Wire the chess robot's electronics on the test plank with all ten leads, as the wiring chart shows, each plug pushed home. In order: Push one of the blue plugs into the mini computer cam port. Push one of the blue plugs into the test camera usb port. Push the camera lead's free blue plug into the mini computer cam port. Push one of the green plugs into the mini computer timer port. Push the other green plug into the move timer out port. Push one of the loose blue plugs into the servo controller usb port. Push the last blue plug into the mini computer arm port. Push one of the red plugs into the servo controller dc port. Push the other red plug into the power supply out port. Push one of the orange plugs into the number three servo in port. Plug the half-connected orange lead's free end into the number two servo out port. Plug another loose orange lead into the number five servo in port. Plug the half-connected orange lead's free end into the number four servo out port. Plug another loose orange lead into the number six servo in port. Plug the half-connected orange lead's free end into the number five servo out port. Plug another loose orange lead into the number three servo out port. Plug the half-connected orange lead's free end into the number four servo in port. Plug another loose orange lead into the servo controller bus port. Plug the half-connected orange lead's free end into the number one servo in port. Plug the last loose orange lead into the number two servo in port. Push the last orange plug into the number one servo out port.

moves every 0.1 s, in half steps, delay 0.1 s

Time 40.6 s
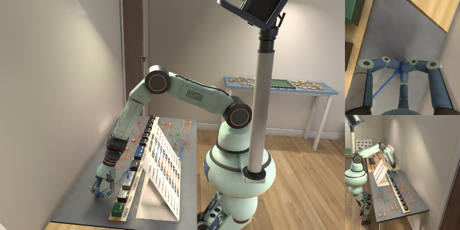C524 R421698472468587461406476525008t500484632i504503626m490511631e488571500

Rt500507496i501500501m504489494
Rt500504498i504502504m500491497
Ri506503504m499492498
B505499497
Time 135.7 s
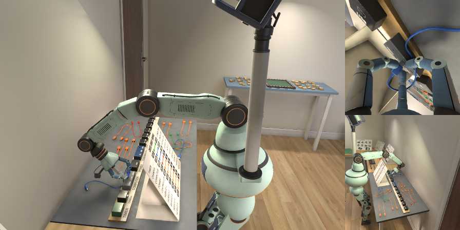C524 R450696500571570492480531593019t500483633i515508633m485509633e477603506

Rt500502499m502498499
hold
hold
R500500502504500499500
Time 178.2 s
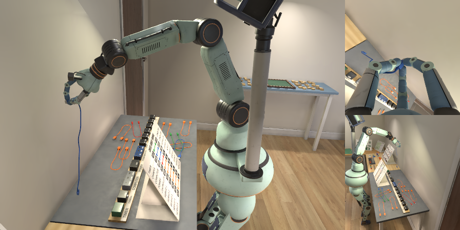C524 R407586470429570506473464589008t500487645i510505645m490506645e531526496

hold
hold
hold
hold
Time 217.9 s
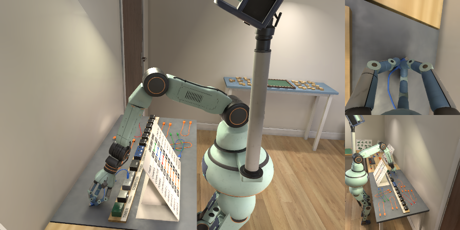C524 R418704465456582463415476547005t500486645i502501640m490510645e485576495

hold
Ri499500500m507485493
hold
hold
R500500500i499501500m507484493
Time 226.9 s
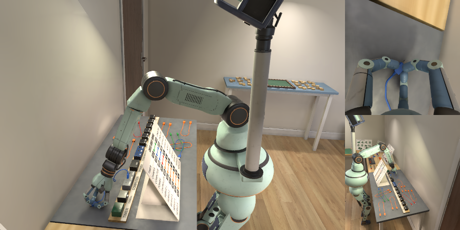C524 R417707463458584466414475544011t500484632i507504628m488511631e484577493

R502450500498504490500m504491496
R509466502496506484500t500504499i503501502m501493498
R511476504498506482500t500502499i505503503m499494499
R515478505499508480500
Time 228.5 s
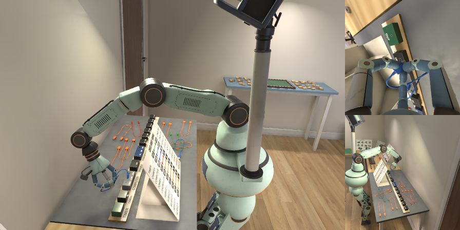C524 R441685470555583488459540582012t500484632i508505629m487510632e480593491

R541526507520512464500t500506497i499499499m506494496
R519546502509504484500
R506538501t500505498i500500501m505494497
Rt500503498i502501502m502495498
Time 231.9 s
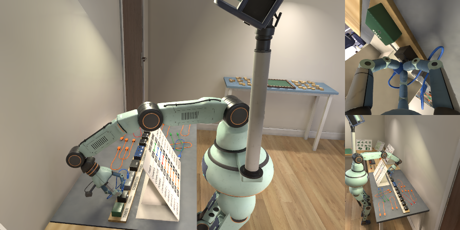C524 R448695471570571498476526593011t500485633i508505629m488511633e479611488

R505498503t500504498i501500501m503495498
hold
R500500500
R500502500
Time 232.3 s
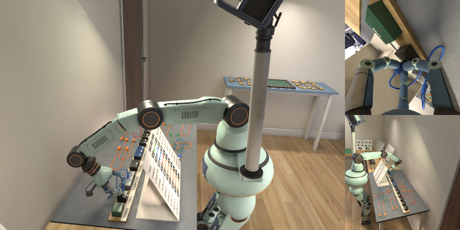C524 R449695471570571498476526593012t500485633i509505630m488511633e479609488

R500504500
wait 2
Rt500505497i499500500m504494497
Rm504494496
Rt500506496i498499498m505493495
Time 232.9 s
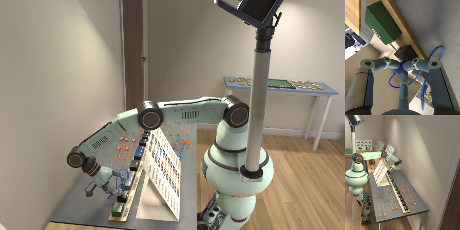C524 R449695471570571498476526593011t500485633i508505630m488511633e479610488

R498500499t500507496i497498498m506492495
Rm507492495
R496502499
R495502497m506492495
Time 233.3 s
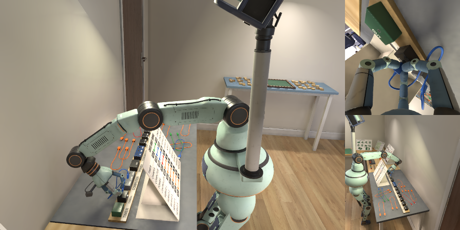C524 R449695471570571498476526593009t500485633i506503628m488511633e479611488

R495502497t500508496m507491495
R495502497i499500500
hold
Ri499499500m508491494
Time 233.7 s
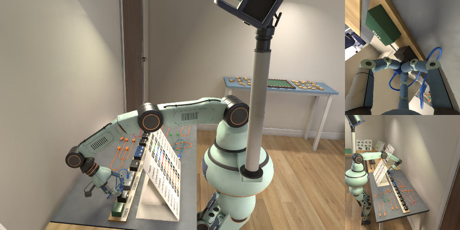C524 R447695471570571498476526593008t500486634i505503628m488512633e479613488

R500502500
hold
Rt500509495i498499499m509489493
Rt500512492i494497495m513486488
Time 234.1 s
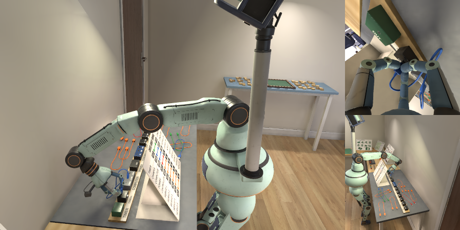C524 R448695471570571498476526593007t500486634i504502628m489512633e479612488

R500504498t500513492i493496495m514486488
R498506499t500513491
Rt500513491m512484488
R500506500
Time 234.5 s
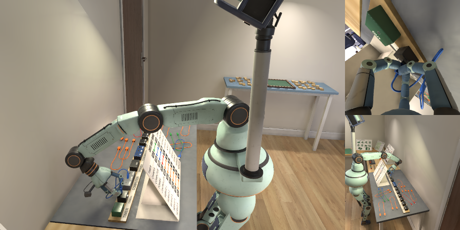C524 R447695471570571498476526593004t500487634i499499624m492514632e479613488

R500508500
hold
hold
hold
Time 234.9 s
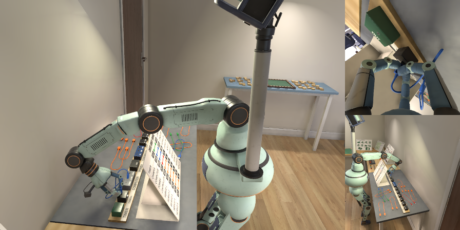C524 R447696471570571498476526593004t500487634i498499623m494513631e479614488

Rt500510493i501501503m507489493
Rt500511493i500501504m508489493
Rt500505501i506504512m499494503
Rt500505500m500494502
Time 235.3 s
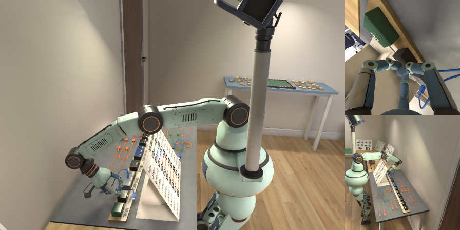C524 R447697471570571498476526593000t500490633i497498622m496508631e479614488

Rt500502498i508505509m498495500
R500498500t500509493i501500503m507490493
R496492499t500511492i500500502m509490491
R491488498t500507496i504502506m505493496
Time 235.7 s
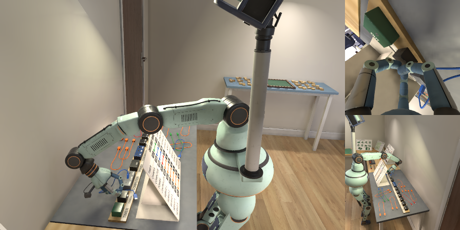C524 R447696471570571498476526593000t500489635i497498625m493508635e479614488

hold
hold
R500500500
Rt500502499i509505509m501496499
Rt500485509i525514520m485506510
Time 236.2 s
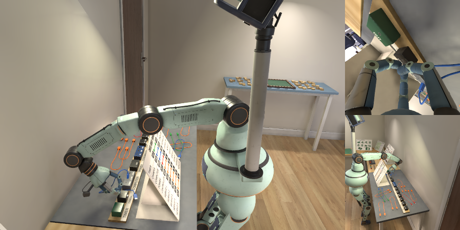C524 R446695471570571498476526593001t500489636i497499626m493508636e479615488

Rt500458515i551529525m463518515
Rt500445512i562536517m447527511
Rt500451503i557533506m455524503
Rt500469496i554531503m471515497
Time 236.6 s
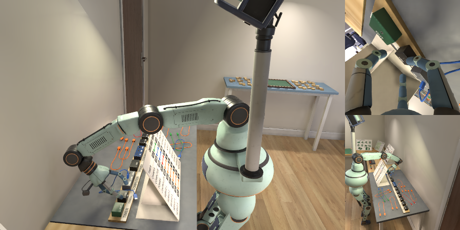C524 R446693471570571498475527593087t500436651i523514649m445532651e479614488

Rt500482496i550528497m484509496
Rt500491497i525514492m491505497
Rt500495498i529515490
Rt500498499i532517488
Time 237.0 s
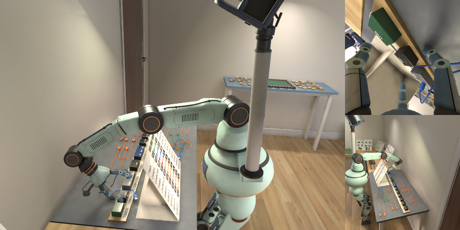C524 R446694471570571498475526593132t500418647i551530652m430540647e479614488

R496504501496496501500t500508500i515508493m507496500
R493492504487486505500t500516500i508503494m510494500
R489482505478476509500t500515500i505501495m510494500
R485478506466464514500t500511499i495496498m509495499
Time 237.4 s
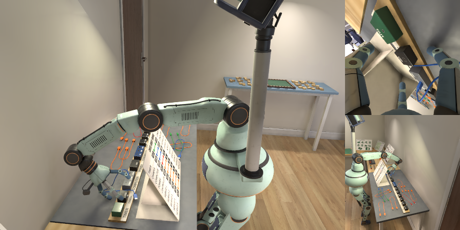C524 R445692471568574499466533588121t500432647i558534647m439535647e479609488

R483482506461454517500t500507500i491494500m509495500
R483484506459448518500t500506500i490494500m510495500
R483486506461448519500t500506500i490494500m510494500
R483488506463446519500t500506500i490494500m510494500
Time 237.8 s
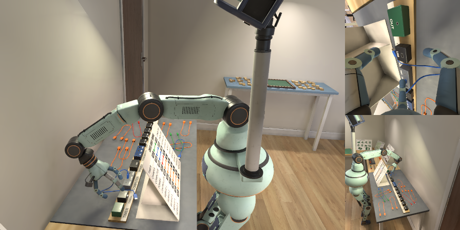C524 R441689473557582499433548556099t500440647i547527647m450529647e480597489

R485488506466444520500t500507500i489494500m510494500
R486488503468444520500t500507500i489494500m510494500
R487486505470442519500t500508500i489494500m510494500
R487488505472442521500t500508500i489494500m510494500
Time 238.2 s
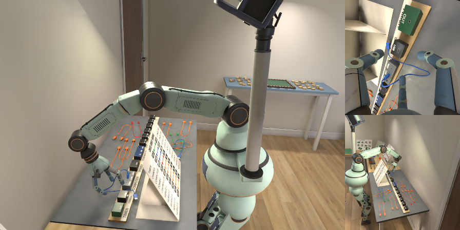C524 R437687474545589499411545510074t500449647i535520647m462522647e482586490

R489490505474442520500t500511500i489494500m511494500
R489490505476440520500t500512500i490495500m511494500
R486490503478440520500t500512500i495497500m510494500
R487488505480438519500t500512500i497498500m505497500
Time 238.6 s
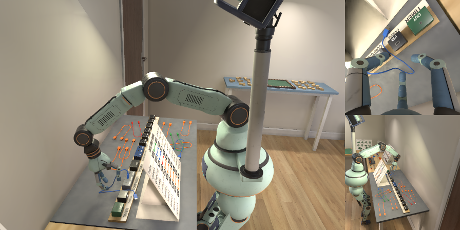C524 R434684475531595499412528463047t500463647i524514647m474515647e485577490

R487488505482436519500t500512500m504498500
R487488505486438520500t500503499i495497498m505497498
R487490505488438519500t500500499i499500500m501499500
R485488506490436519500t500503499i497498499m503498499
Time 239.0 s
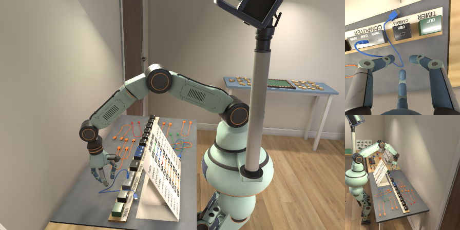C524 R431682476517599500437510423036t500471646i521512646m479512646e488569491

R483488506492434518500t500508498i493496497m507496497
R481488506494434518500t500512497i488493495m512493495
R481494506496442517500t500500501i503502501m497502501
R487512505499458513500
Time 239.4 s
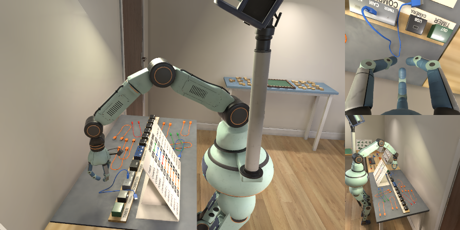C524 R427680477503600500478500402019t500480644i513508643m486508643e491564492

R492524502499472506500
R496518501
R498506500500498502500
hold
